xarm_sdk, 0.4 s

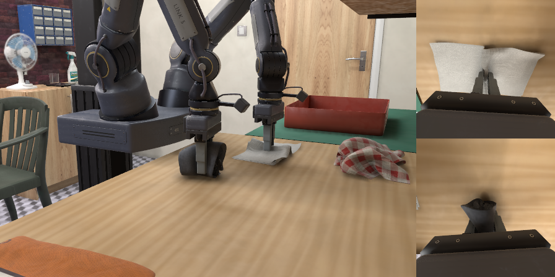R 358 -257 25, 0 1 -100, 15 -99 -1, 28. L 422 13 20, 0 0 -100, -4 -100 0, 10. Base. Camera 739 -1001 281, -44 87 -22, 89 45 0
right.set_servo_cartesian([357.7, -256.5, 25.2, -179.6, 0.1, 8.4])
right.set_gripper_position(219)
left.set_servo_cartesian([422.3, 13.5, 19.8, -180.0, -0.2, -2.4])
left.set_gripper_position(74)
base.move(0.0, 0.0, 0.0)

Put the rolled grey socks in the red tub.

right.set_servo_cartesian([358.0, -256.1, 29.4, -179.6, 0.0, 8.5])
right.set_gripper_position(207)
left.set_servo_cartesian([422.0, 13.8, 23.8, -180.0, -0.2, -2.3])
left.set_gripper_position(31)
base.move(-0.1, -0.1, 0.0)
